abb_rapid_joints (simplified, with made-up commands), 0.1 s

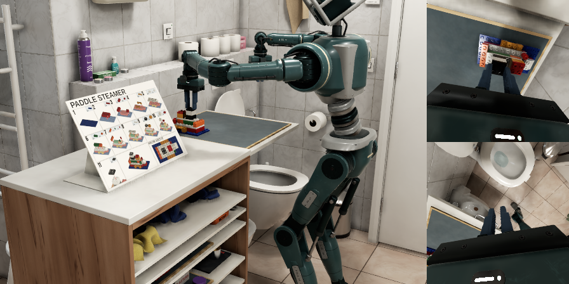R joints 95 45 -92 76 -87 93 -111, 548 -297 1033, -1 -1 -100, -62 -79 1, 12. L joints 85 40 -82 75 -95 94 -52, 558 260 998, 0 0 -100, 100 6 0, 25. Torso joints 430. Base. Camera -767 1927 1506, 56 -77 -30, -81 -59 0
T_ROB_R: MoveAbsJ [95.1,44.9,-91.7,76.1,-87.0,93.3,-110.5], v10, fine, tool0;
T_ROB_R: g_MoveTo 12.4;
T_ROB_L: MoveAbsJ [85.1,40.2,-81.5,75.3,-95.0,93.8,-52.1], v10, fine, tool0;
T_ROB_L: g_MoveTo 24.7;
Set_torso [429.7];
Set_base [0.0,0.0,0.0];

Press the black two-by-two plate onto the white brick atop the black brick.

T_ROB_R: MoveAbsJ [95.2,44.9,-91.7,76.1,-87.0,93.3,-110.5], v10, fine, tool0;
T_ROB_L: MoveAbsJ [85.0,40.2,-81.5,75.2,-95.0,93.8,-52.2], v10, fine, tool0;
T_ROB_L: g_MoveTo 47.7;
Set_base [-0.1,0.1,0.0];
